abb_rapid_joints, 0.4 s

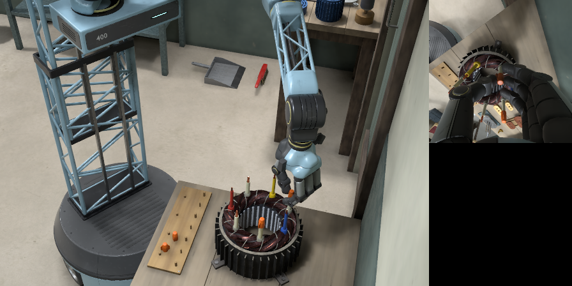R joints -45 83 -69 82 -102 -71 145, 826 117 1028, -1 -1 -100, 100 4 -1, 11, tips 0 -18 176, 30 11 176, 0 17 178, -30 10 176. Torso joints 761. Base. Camera 1484 -677 2140, -57 46 -68, 62 78 1
MoveAbsJ [-45.3,82.9,-69.4,81.5,-101.5,-70.8,144.7], vmax, fine, tool0;
g_MoveTo 11.3;
Set_thumb [0.0,-17.8,175.6];
Set_index [30.3,11.1,175.9];
Set_middle [0.0,16.8,178.2];
Set_ring [-30.3,10.5,175.8];
Set_torso [761.2];
Set_base [0.0,0.0,0.0];

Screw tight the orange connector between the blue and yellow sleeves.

MoveAbsJ [-45.3,82.8,-69.3,81.6,-101.6,-70.7,143.1], vmax, fine, tool0;
g_MoveTo 0.0;
Set_thumb [0.0,-9.5,172.6];
Set_index [30.3,11.5,175.8];
Set_middle [0.0,7.6,175.4];
Set_ring [-30.3,11.0,175.7];
Set_base [0.1,0.0,0.0];
